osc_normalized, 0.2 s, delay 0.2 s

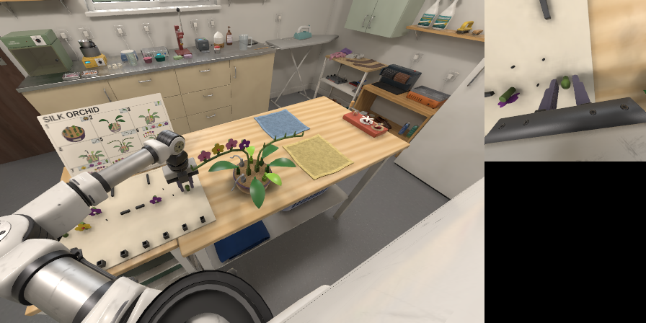R 716 -28 33, 1 1 -100, 0 -100 -1, 28. Base. Camera 242 -36 605, 62 -31 -72, -45 -89 0

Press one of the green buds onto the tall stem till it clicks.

[0.001, 0.000, -0.002, 0.000, 0.000, 0.000, 1.00, 0.000, 0.000, 0.000]
